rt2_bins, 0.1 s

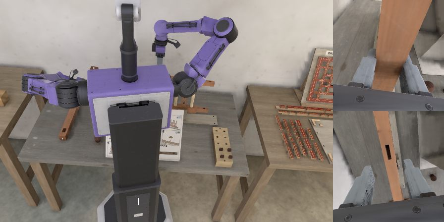R 393 -205 425, 0 0 -100, -97 25 -1, 50. L 489 171 191, -27 -92 -30, -95 30 -5, 40. Base. Camera -830 92 1276, 69 -20 -69, -22 -97 7

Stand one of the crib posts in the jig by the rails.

0 128 128 128 128 128 128 119 126 122 127 128 128 128 255 128 128 128
